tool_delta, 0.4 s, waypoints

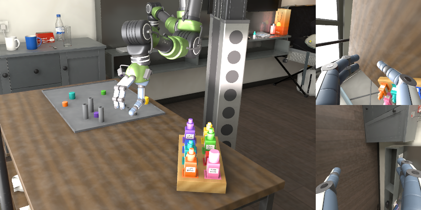R -66 419 2176, -33 77 54, -40 -63 66, 126, tips 0 -75 146, 12 74 147, -12 74 147. L -90 392 988, -31 78 -55, 56 61 56, 41, tips 0 29 145, 12 -29 147, -12 -28 147. Base. Camera 574, 1 36 93, 100 -2 0

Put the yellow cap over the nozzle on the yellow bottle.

R500500500500500500500 L618520478493514447499t500499500i500501500m500500500 B500500500
